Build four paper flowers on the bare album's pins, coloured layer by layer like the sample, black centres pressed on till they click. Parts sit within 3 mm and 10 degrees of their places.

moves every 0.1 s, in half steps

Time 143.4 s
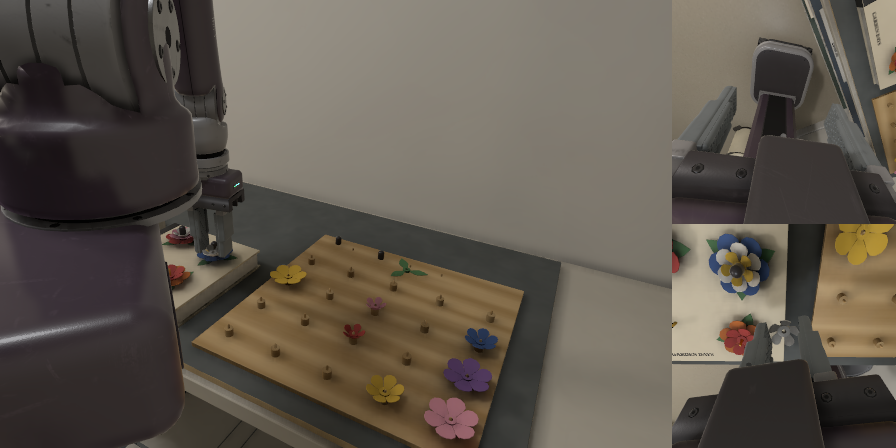C527 R450593409501600500596499473030e451469387 L380551373501600500592499539094e375439331

R416512487500494503500
R436512489500494503500
R455508492501494502500
R476504496
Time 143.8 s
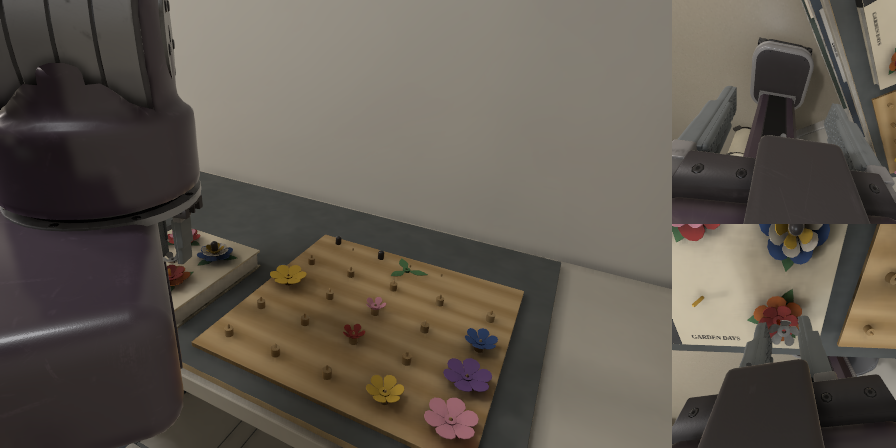C527 R436595407500600500597500477030e441472386 L380551373501600500592499539094e375439331

R492500496
hold
hold
R499504498
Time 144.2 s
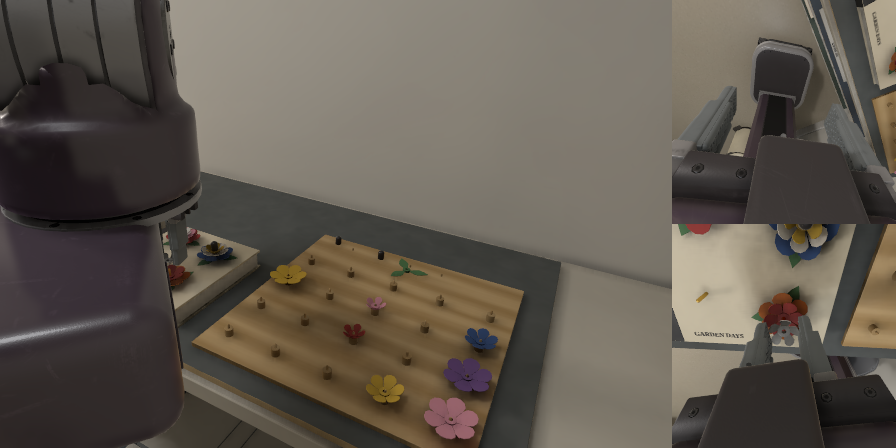C527 R435596407500600500597500477030e440472386 L380551373501600500592499539094e375439331

R499510498
R499510498
R499508498
R500508497
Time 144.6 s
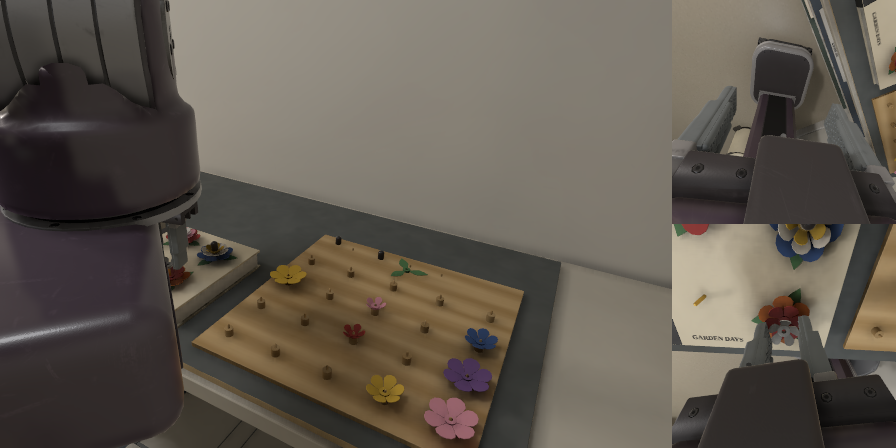C527 R434598407500600500597500477030e440474387 L380551373501600500592499539094e375439331

R500508497500500500500
R500508497
R499508498
R499508498
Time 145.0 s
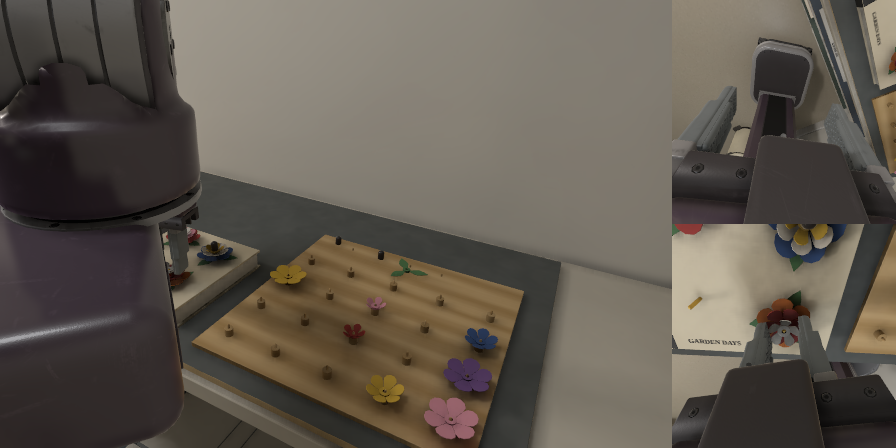C527 R434600407500600500597500477030e440476388 L380551373501600500592499539094e375439331

R499506498
R500502497
hold
hold
hold
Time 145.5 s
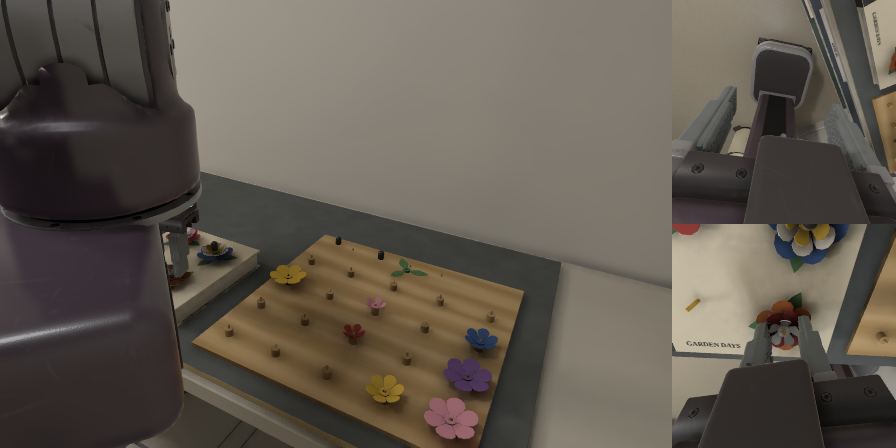C527 R434601407500600500597500477030e440477388 L380551373501600500592499539094e375439331

R499498498500500500508
hold
hold
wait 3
R502482499
